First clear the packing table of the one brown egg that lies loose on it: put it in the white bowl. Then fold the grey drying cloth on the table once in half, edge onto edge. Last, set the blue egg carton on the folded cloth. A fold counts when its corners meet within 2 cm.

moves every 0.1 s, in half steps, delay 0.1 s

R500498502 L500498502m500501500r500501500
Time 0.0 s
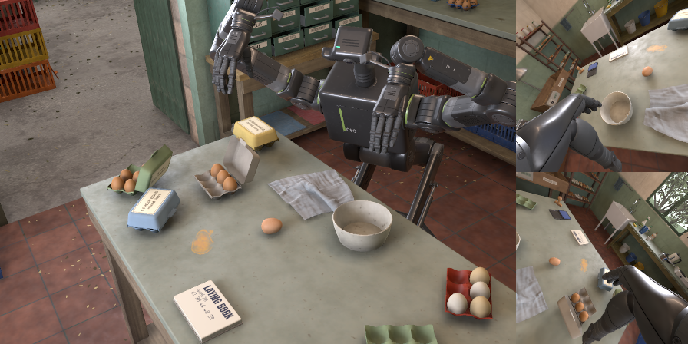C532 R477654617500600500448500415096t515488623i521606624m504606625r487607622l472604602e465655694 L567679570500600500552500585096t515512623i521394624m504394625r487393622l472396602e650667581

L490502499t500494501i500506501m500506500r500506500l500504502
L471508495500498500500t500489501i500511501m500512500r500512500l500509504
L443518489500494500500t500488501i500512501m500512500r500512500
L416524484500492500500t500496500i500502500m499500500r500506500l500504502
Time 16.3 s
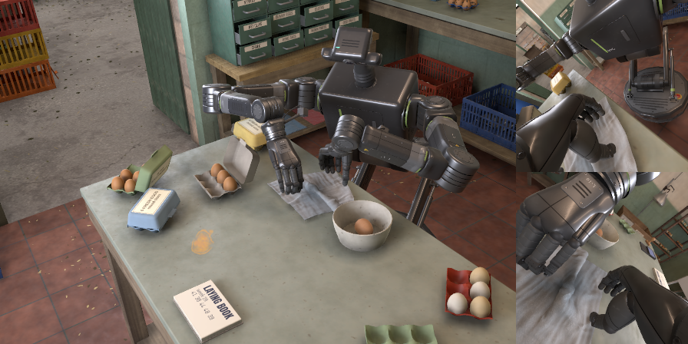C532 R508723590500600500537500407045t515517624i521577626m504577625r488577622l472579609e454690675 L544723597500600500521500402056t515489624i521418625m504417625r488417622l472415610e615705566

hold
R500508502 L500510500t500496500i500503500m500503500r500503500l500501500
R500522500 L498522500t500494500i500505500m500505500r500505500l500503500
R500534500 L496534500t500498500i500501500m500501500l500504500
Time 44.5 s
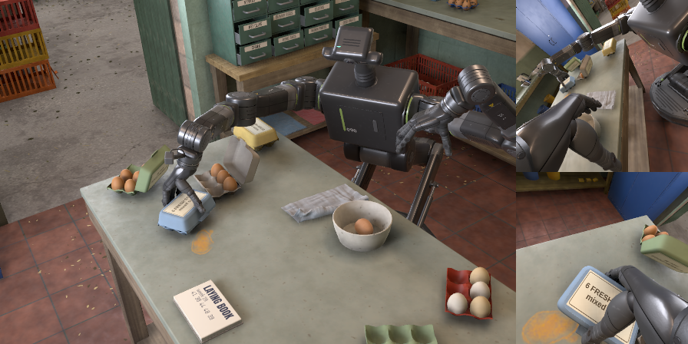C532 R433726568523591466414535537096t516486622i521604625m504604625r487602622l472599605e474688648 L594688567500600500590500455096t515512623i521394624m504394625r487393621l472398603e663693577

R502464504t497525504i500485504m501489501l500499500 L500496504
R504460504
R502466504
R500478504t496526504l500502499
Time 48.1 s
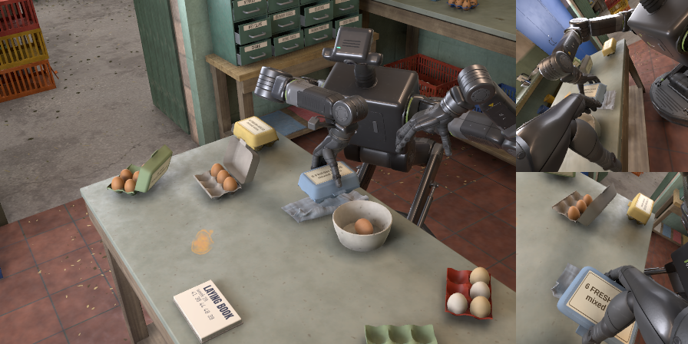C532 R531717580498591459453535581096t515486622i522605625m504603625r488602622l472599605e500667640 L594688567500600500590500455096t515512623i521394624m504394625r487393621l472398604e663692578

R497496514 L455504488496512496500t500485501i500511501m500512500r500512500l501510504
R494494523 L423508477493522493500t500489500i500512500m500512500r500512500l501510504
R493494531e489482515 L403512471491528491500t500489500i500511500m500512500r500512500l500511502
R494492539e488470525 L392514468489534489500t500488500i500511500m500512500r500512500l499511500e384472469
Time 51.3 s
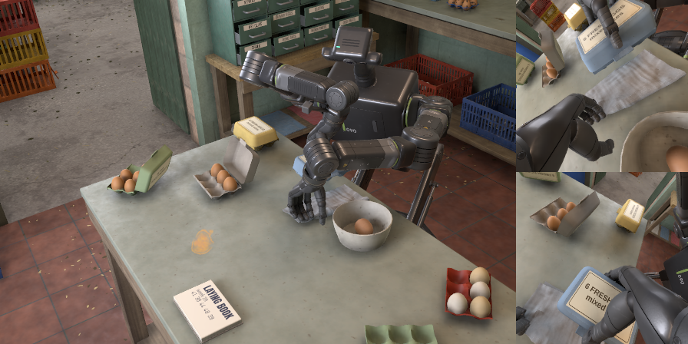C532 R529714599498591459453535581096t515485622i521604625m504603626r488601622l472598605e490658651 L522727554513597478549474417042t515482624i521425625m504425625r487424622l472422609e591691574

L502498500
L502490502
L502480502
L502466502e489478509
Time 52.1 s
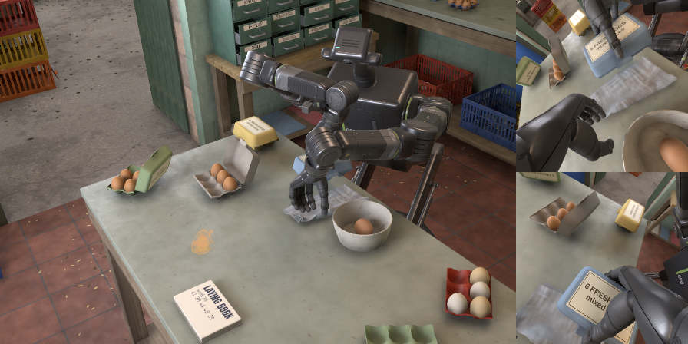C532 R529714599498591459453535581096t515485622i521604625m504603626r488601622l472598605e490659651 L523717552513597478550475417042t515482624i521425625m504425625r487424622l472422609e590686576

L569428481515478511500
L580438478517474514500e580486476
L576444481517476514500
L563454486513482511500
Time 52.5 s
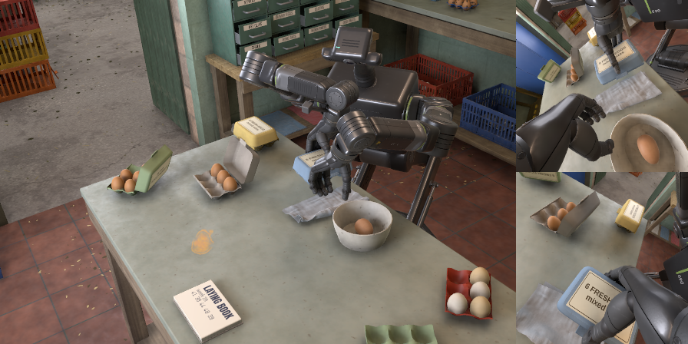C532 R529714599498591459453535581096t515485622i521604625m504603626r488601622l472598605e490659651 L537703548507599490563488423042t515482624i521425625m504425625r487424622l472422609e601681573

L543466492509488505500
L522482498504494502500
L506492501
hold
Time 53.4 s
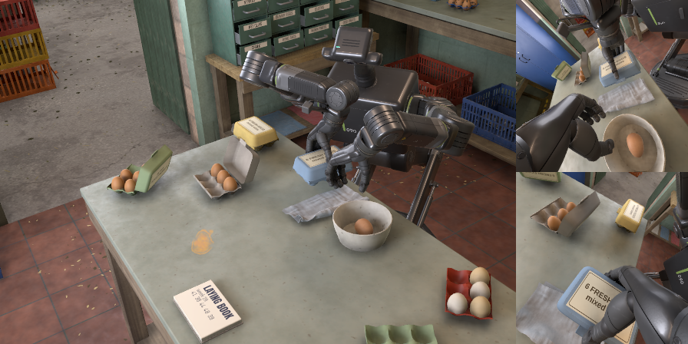C532 R529714598498591459453535581096t515485622i521604625m504603626r488601622l472598605e491659651 L545698547504600496569494428042t515482624i521425625m504425625r487424622l472422609e612680571

R504512413 L593476507502472504500
R503526425e538544452 L605472510502466504500e619508505
R502538454e518550460 L608472512502464504500e618508515
R498536480e502540476 L604472512502466502500e604508520
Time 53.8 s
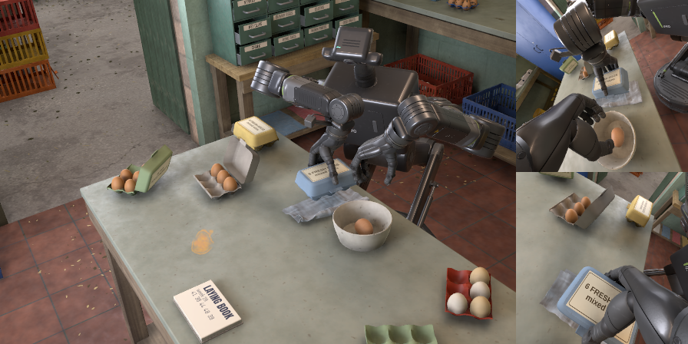C532 R530717582498592460453535581096t515485622i521604625m504603626r488601622l472598605e499665642 L562694547502600498581497442042t515482624i521425625m504425625r487424622l472422609e633682570

R498526496 L598472513502470502500e591508523
R498518502 L579478508502476502500
R498512502t497522504i500483504r501494501l499500500 L557482507502484502500
R498508502 L528490503
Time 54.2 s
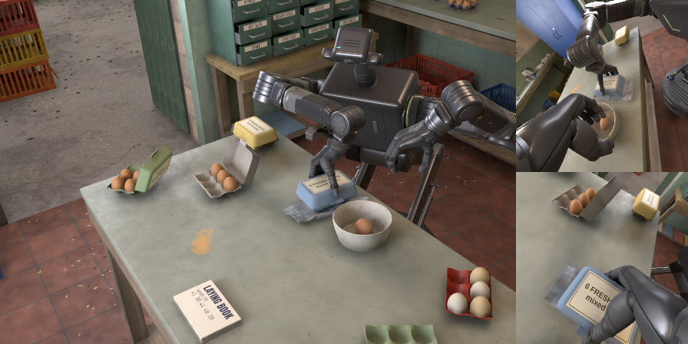C532 R530724579498591459453535581096t515485622i521604625m504603626r488601622l472598605e498670639 L582689549500600499592500460042t515482624i521425625m504425625r487424622l472422609e652684575

L508494503
L500498504500500500500
L498496504
hold
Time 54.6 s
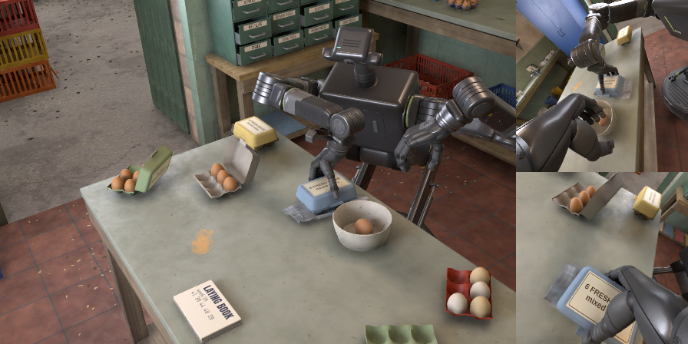C532 R529725579498591459453535581096t515485622i521604625m504603626r488601622l472598606e498671639 L586688549500600500593500463042t515482624i521425625m504425625r487424622l472422609e655684576

hold
hold
R498496502
hold
hold
L500498502
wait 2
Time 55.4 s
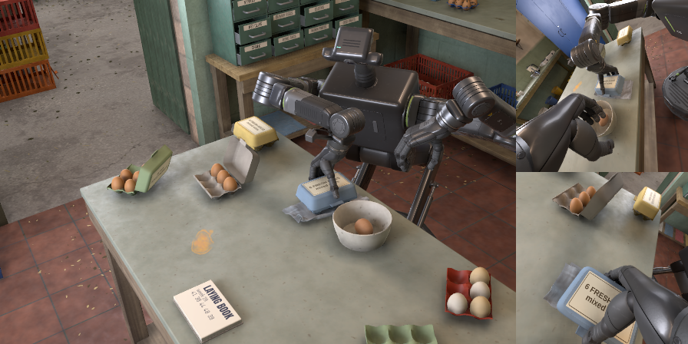C532 R529725579498591459453535581096t515485622i521604625m504603626r488601622l472598606e498671639 L586688549500600500593500463042t515482624i521425625m504425625r487424622l472422609e655684576

Rt499511503i500492502m500496500r500497501 Lt500506500i500494500m500494500r500494500l500494500
Rt501500500i500499500m500499500r500500501l500501500 Lt500512500i500488500m500488500r500489500l500489500
Rt500499500i500501500m500501500r500501500 Lt500516500i500484500m500484500r500485500l500486498
Ri500502499m500502500r500502500l500502499 Lt500517500i500483500m500483500r500484500l500487496
Rt500499500i500502499m500502500r500502500l500502499 Lt500517500i500485500m500483500r500483500l501490496
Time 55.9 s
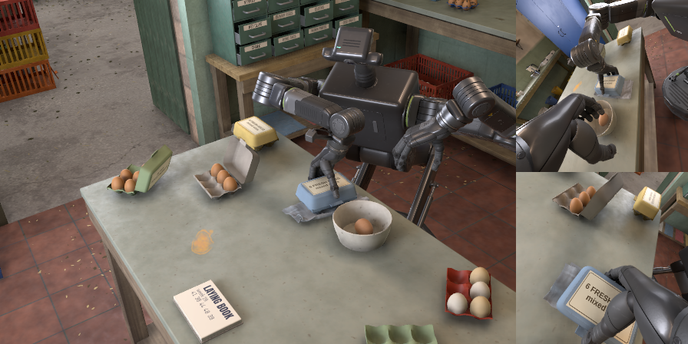C532 R529725579498591459453535581096t515482621i521605625m504604626r488602622l472598606e498671639 L586688549500600500593500463065t515493624i521413626m504413626r487413622l472410609e655685575

Rt500499500i500503499m500503499r500503500l500502499 Lt500514499i500490500m500487500r500490500l500492496
Rt500494497i500508496m500508496r500509496l500506497 Li500493499r500492500l499493496
Rt500491495i500512492m500513492r500509495l500512492 Ll499494497
Rt501490493i500514491m500515490r500516490l500515489
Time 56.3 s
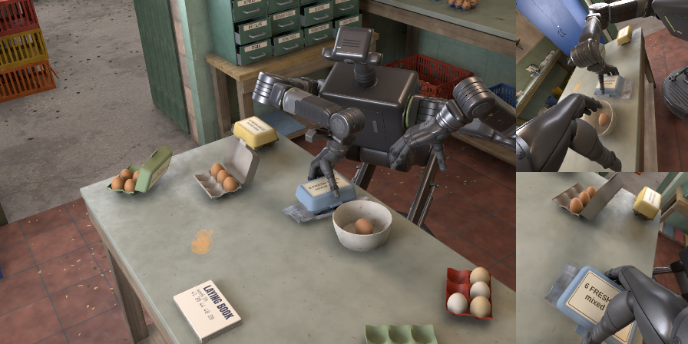C532 R529725579498591459453535581096t515480620i521609623m504608624r488607621l472602604e498671639 L586688549500600500593500463096t515512623i521396625m504395626r487396622l473401605e655685576

Rt500489491i500516487m500513490r500516489l498516487
Rt500491491m500512491r500511492l497514486
Ri500506494m500508494r500509493
Rt498498497r500506495
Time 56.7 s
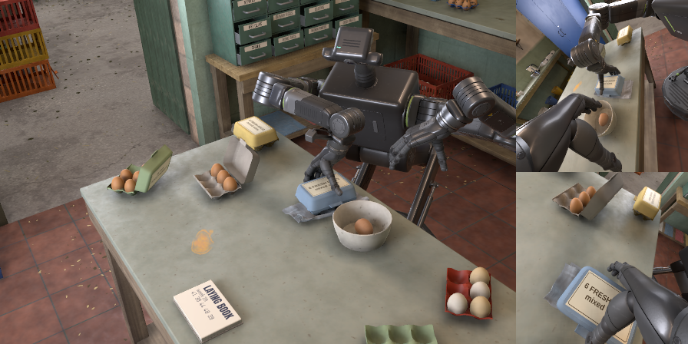C532 R529725579498591459453535581096t515466610i521627609m504626612r488625609l471620589e498671639 L586688549500600500593500463096t515512623i521395625m504394626r487393622l472396602e655685576

hold
Rt500500499m500500499
hold
hold
hold
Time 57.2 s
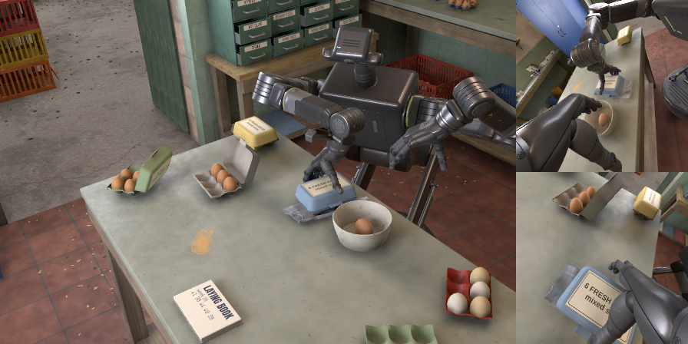C532 R529725579498591459453535581096t515464606i522629607m504630608r488631604l469625584e498671639 L586688549500600500593500463096t515512623i521395625m504394626r487393622l472396602e655685576

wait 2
R500494502
R500486502
R500474502
R498462504
R498448504
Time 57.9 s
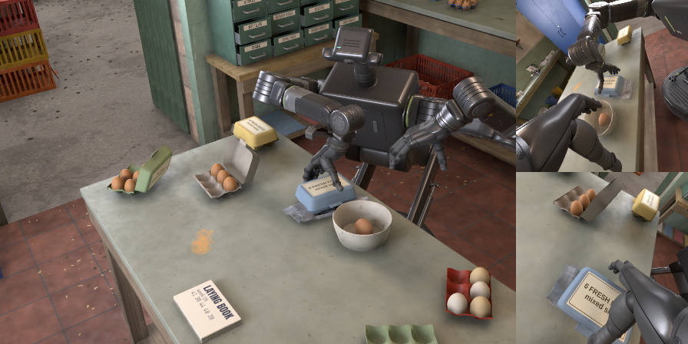C532 R530722579498591459453535581096t515464606i522629607m504630608r488631604l469625584e498670639 L586688549500600500593500463096t515512623i521395625m504394626r487393622l472396602e655685575

R498436502
R498422504
R495406509
R482400522e517444532
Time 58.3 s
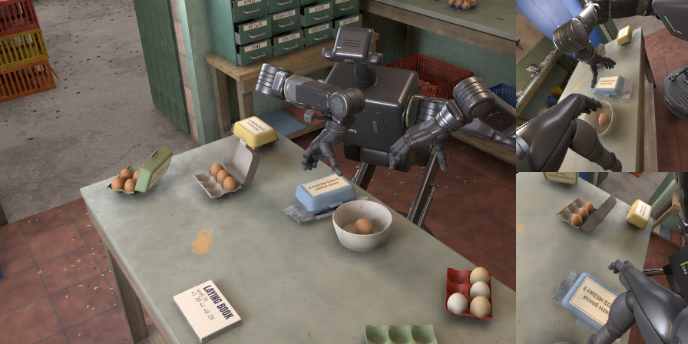C532 R529708579498591460453535581096t515464606i522629607m504630608r488631604l469625584e501665641 L586688549500600500593500463096t515512623i521395625m504394626r487393622l472396602e655685576

R464408540e501432552
R456424548e489438557
R462446542e486458546
R475468529e493476527
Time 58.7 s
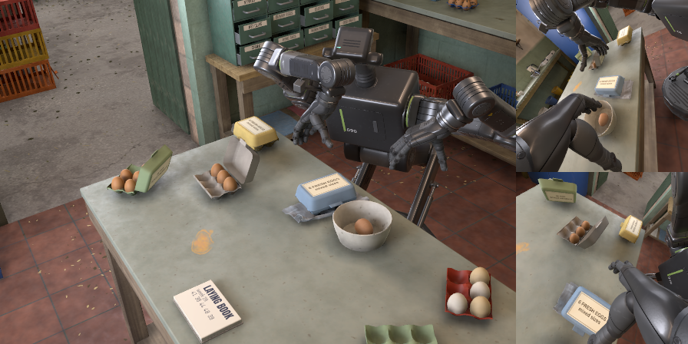C532 R523691586498591459453535581096t515464606i522629607m504630608r488631604l469625584e501653650 L586688549500600500593500463096t515512623i521395625m504394626r487393622l472396602e655685575

R489486513
hold
hold
hold
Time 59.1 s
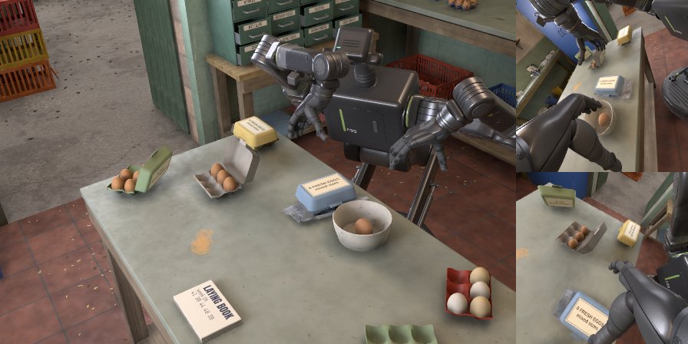C532 R521689588498591459453535581096t515464606i522629607m504630608r488631604l469625584e500649654 L586688549500600500593500463096t515512623i521395625m504394626r487393622l472396602e655685575

hold
R498498504
hold
R496498504
hold
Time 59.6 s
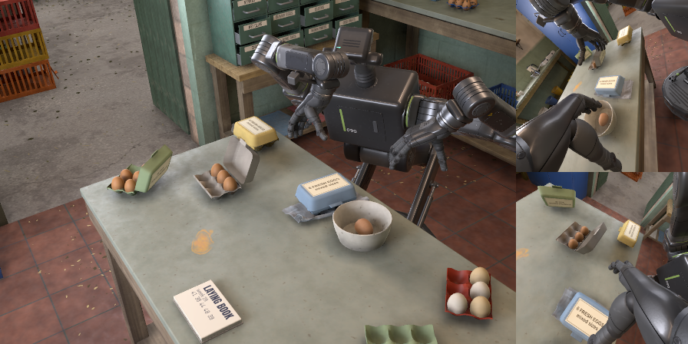C532 R521689588498591459453535581096t515464606i522629607m504630608r488631604l469625584e500649654 L586688549500600500593500463096t515512623i521395625m504394626r487393622l472396602e655685575

hold
R500498502
hold
hold
hold
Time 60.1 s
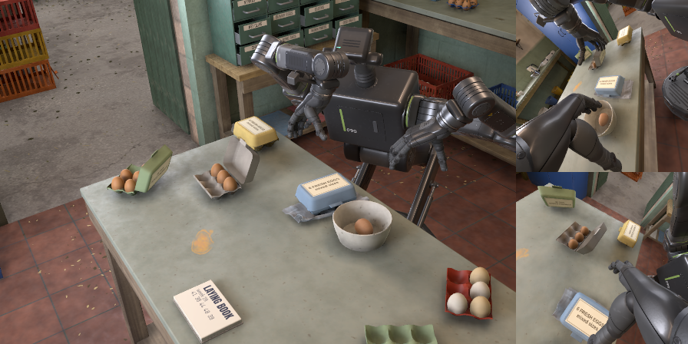C532 R520688588498591459453535581096t515464606i522629607m504630608r488631604l469625584e500649654 L586688549500600500593500463096t515512623i521395625m504394626r487393622l472396602e655685575

hold
hold
hold
hold
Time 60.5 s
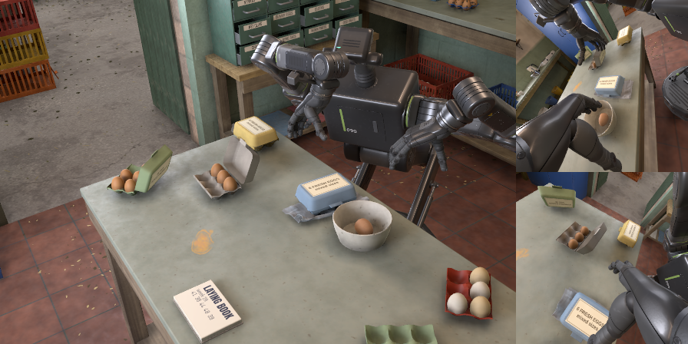C532 R520689588498591459453535581096t515464606i522629607m504630608r488631604l469625584e500649654 L586688549500600500593500463096t515512623i521395625m504394626r487393622l472396602e655685575

hold
hold
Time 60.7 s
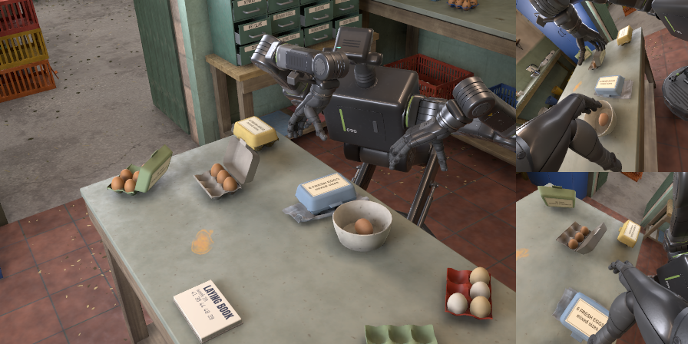C532 R520689588498591459453535581096t515464606i522629607m504630608r488631604l469625584e500649654 L586688549500600500593500463096t515512623i521395625m504394626r487393622l472396602e655685575

hold
hold
hold
hold
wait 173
done
